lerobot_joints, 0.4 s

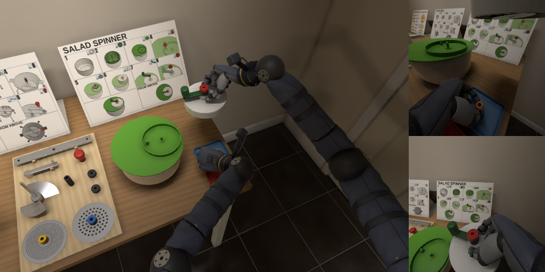R joints 79 20 -43 57 -119 67 -136, 764 -106 246, 7 60 -80, 99 -11 0, 16, tips 15 26 124, 15 69 126, 6 45 62, -10 43 56, -22 42 51. L joints 63 -7 -73 61 8 -81 131, 686 -101 28, 48 -38 -79, -61 -79 0, 7, tips 15 -30 124, 15 -62 125, 7 -43 74, -10 -40 66, -21 -39 59. Torso joints 609. Base. Camera 226 172 856, 52 -27 -81, -42 -91 3
{"right_j1.pos": 78.7, "right_j2.pos": 19.5, "right_j3.pos": -43.5, "right_j4.pos": 57.2, "right_j5.pos": -119.1, "right_j6.pos": 67.4, "right_j7.pos": -136.3, "right_grip.pos": 17, "right_thumb_x.pos": 15.2, "right_thumb_y.pos": 25.9, "right_thumb_z.pos": 123.9, "right_index_x.pos": 14.7, "right_index_y.pos": 69.2, "right_index_z.pos": 125.6, "right_middle_x.pos": 6.3, "right_middle_y.pos": 45.4, "right_middle_z.pos": 62.1, "right_ring_x.pos": -10.4, "right_ring_y.pos": 42.6, "right_ring_z.pos": 55.6, "right_little_x.pos": -22.2, "right_little_y.pos": 42.4, "right_little_z.pos": 50.7, "left_j1.pos": 63.3, "left_j2.pos": -7.0, "left_j3.pos": -73.3, "left_j4.pos": 60.9, "left_j5.pos": 7.8, "left_j6.pos": -81.2, "left_j7.pos": 130.9, "left_grip.pos": 8, "left_thumb_x.pos": 15.3, "left_thumb_y.pos": -30.4, "left_thumb_z.pos": 124.2, "left_index_x.pos": 15.3, "left_index_y.pos": -62.3, "left_index_z.pos": 125.5, "left_middle_x.pos": 6.5, "left_middle_y.pos": -43.1, "left_middle_z.pos": 74.1, "left_ring_x.pos": -10.2, "left_ring_y.pos": -40.1, "left_ring_z.pos": 66.1, "left_little_x.pos": -21.0, "left_little_y.pos": -38.8, "left_little_z.pos": 59.3, "t1.pos": 609.4, "forward.pos": 0.0, "left.pos": 0.0, "turn_left.pos": 0.0}

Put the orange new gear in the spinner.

{"right_j1.pos": 78.7, "right_j2.pos": 19.5, "right_j3.pos": -43.5, "right_j4.pos": 57.2, "right_j5.pos": -119.1, "right_j6.pos": 67.5, "right_j7.pos": -136.2, "right_grip.pos": 2, "right_thumb_x.pos": 19.0, "right_thumb_y.pos": 62.0, "right_thumb_z.pos": 108.8, "right_index_x.pos": 21.3, "right_index_y.pos": 32.0, "right_index_z.pos": 109.6, "right_middle_x.pos": 6.3, "right_middle_y.pos": 44.7, "right_middle_z.pos": 62.6, "right_ring_x.pos": -10.7, "right_ring_y.pos": 42.9, "right_ring_z.pos": 55.3, "right_little_x.pos": -21.8, "right_little_y.pos": 42.3, "right_little_z.pos": 50.7, "left_j1.pos": 63.3, "left_j2.pos": -7.0, "left_j3.pos": -73.3, "left_j4.pos": 60.9, "left_j5.pos": 7.8, "left_j6.pos": -81.3, "left_j7.pos": 130.9, "left_grip.pos": 0, "left_thumb_x.pos": 15.9, "left_thumb_y.pos": -36.4, "left_thumb_z.pos": 122.5, "left_index_x.pos": 16.4, "left_index_y.pos": -54.8, "left_index_z.pos": 123.9, "left_middle_x.pos": 6.5, "left_middle_y.pos": -43.1, "left_middle_z.pos": 73.1, "left_ring_x.pos": -10.3, "left_ring_y.pos": -40.0, "left_ring_z.pos": 65.8, "left_little_x.pos": -21.1, "left_little_y.pos": -39.0, "left_little_z.pos": 58.9, "t1.pos": 609.5, "forward.pos": 0.0, "left.pos": 0.0, "turn_left.pos": 0.0}
